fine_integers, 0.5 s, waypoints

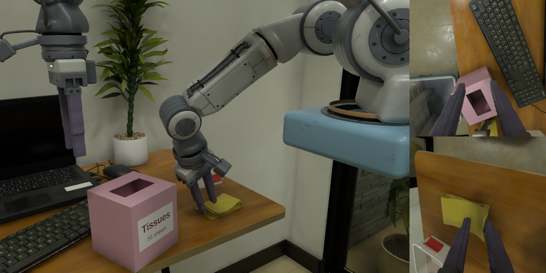R 610 227 782, 20 -39 -90, -7 91 -41, 23. L 595 501 972, 0 0 -100, 100 0 0, 41. Camera 42 627 1134, 79 -55 -27, -57 -82 0
60987,22681,78204,-1596,28906,-6095,2312,59514,50147,97210,22217,22182,-47,4086

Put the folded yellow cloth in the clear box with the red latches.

60625,22825,82741,-1449,30156,-3451,4280,59512,50156,97218,22204,22179,-48,4086
